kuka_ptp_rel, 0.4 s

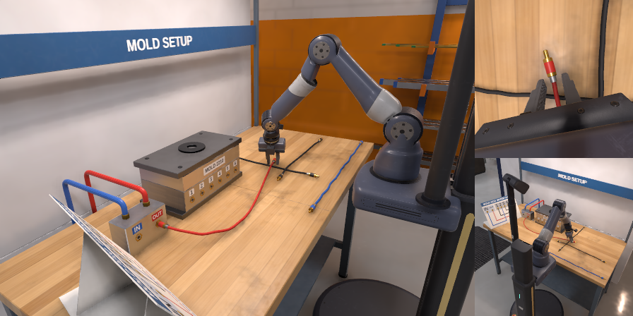R joints -3 54 85 -30 41 99, 553 -51 17, 8 -33 -94, -96 -29 2, 30. Torso joints 588. Base. Camera -2 1139 588, 49 -78 -39, -85 -52 -3

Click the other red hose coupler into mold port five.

PTP_REL {A1 -0.12, A2 0.37, A3 -0.13, A4 -0.13, A5 -0.10, A6 0.29}
GRIP(0.0)
